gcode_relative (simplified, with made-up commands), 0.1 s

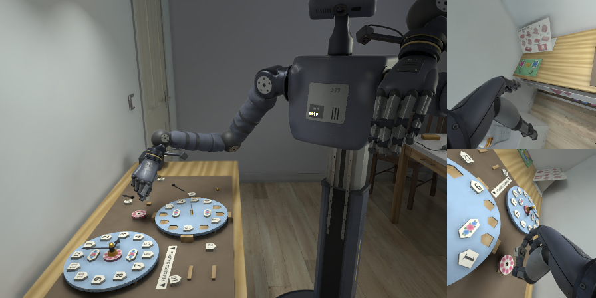R 465 -500 100, 17 -25 -95, 83 56 0, 13, tips 18 27 107, 18 66 108, 7 45 62, -10 42 56, -22 42 51. L 476 268 456, 0 0 -100, -100 0 0, 96, tips 15 12 123, 21 -106 124, 4 -106 125, -12 -107 122, -28 -104 102. Base. Camera 1042 403 607, -71 -64 -30, -66 75 -2

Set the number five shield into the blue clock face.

T1 G91 G1 X-18.1 Y15.7 Z0.5 A0.0 B0.0 C0.3 S0.0
